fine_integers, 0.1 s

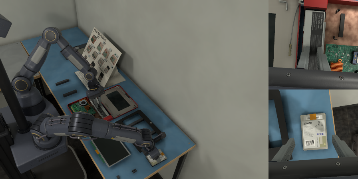R 501 -553 57, 36 -2 -93, -6 -100 0, 84. L 422 -63 41, 0 -34 -94, -100 -1 0, 16. Base. Camera -8 -1016 1160, 44 58 -68, 83 -56 5
50068,-55282,5675,30792,-861,5696,8371,42195,-6287,4127,20452,-20278,3559,1603,0,0,0

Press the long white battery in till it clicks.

50180,-55323,5654,30807,-863,5665,8371,42109,-6174,2890,20464,-20254,3483,1607,16,-15,-2
